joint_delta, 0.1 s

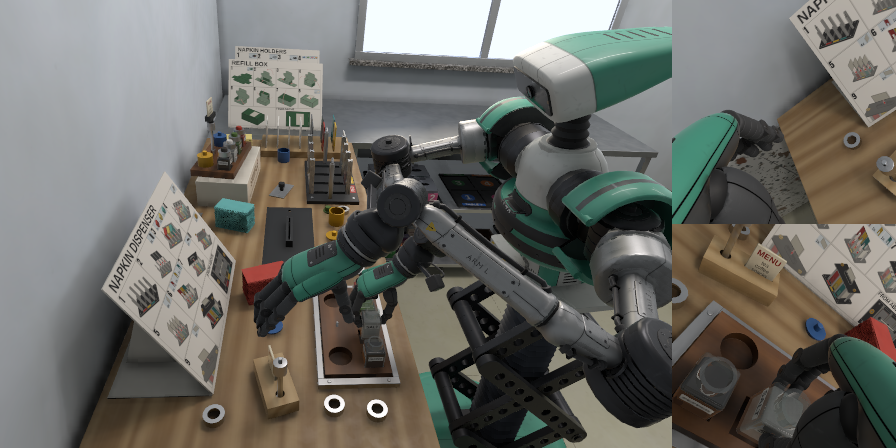R joints 82 12 -95 110 36 -93 99, 409 93 74, 1 1 -100, 100 0 1, 35, tips 15 21 124, 24 71 126, 6 71 125, -10 42 56, -22 42 51. L joints 88 67 -57 101 71 -82 31, 558 322 303, 0 -1 -100, -100 0 0, 96, tips 15 12 123, 21 -106 124, 4 -106 125, -13 -107 122, -28 -104 102. Torso joints 236. Base. Camera 587 791 751, -11 -84 -53, -99 8 7

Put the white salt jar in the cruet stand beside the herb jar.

R495500496497493504505485t501518496i499490498m500491497r500500500l500500500 B500500500
